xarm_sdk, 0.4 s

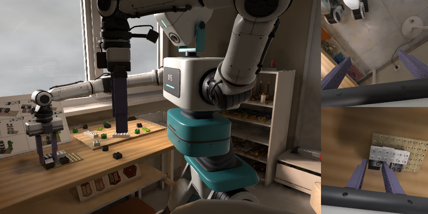R 624 -173 45, 1 0 -100, -88 -48 -1, 41. L 355 260 316, 0 0 -100, 0 100 0, 128. Base. Camera 393 811 467, -24 -95 -22, -97 25 0
right.set_servo_cartesian([623.6, -172.9, 44.8, -179.7, -0.1, -61.5])
right.set_gripper_position(269)
left.set_servo_cartesian([355.1, 260.1, 316.5, -180.0, 0.0, 180.0])
left.set_gripper_position(850)
base.move(0.0, 0.0, 0.0)

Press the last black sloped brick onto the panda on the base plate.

right.set_servo_cartesian([612.2, -184.2, 81.0, -179.7, -0.1, -61.5])
left.set_servo_cartesian([355.1, 260.1, 316.3, -180.0, 0.0, 180.0])
